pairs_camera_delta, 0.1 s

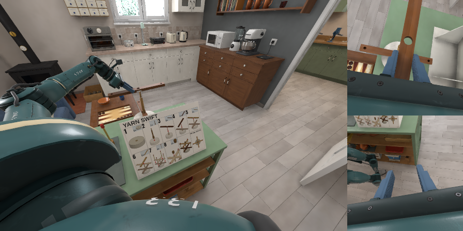R 599 159 239, -54 19 82, 69 -47 56, 48. L -251 -155 689, 58 40 71, 45 57 -69, 30. Base. Head 34 40. Camera 622, 0 -77 -64

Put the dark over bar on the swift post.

R: position x=+0 y=+0 z=+0 | L: position x=+0 y=-2 z=+12 grip=-29 | base forward=+0 left=+0 turn_left=+0.0 | head pan=-0.1 tilt=+0.0
